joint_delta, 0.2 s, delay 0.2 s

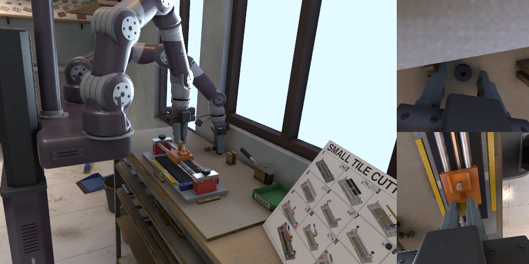R joints -26 11 33 111 -2 23 118, 346 -54 142, 2 -1 -100, -100 1 -2, 15. L joints -15 61 19 54 2 38 -8, 596 46 42, 13 -5 -99, -36 -93 0, 51. Torso joints 752. Base. Camera -117 -946 497, 49 82 -30, 86 -50 6

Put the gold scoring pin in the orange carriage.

R500540528483494447507485 L500513503494501489499500 B500500500
